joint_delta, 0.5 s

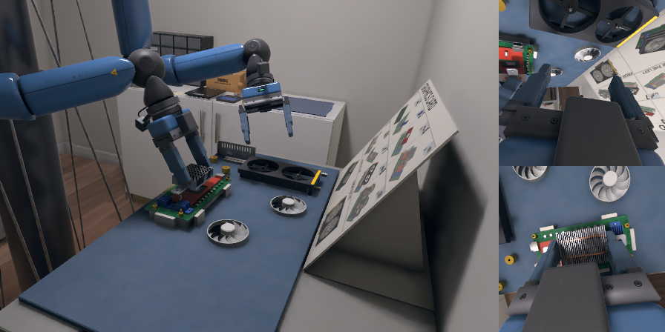R joints -46 -8 112 -21 -83 45, 398 0 943, 48 -1 -87, -1 -100 0, 72. L joints 14 -2 109 36 -88 95, 496 186 985, 40 -51 -77, 91 32 26, 94. Torso joints 802. Base. Camera 738 -577 1253, -32 86 -41, 93 37 6

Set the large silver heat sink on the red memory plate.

R462513467489509535490 B500500500
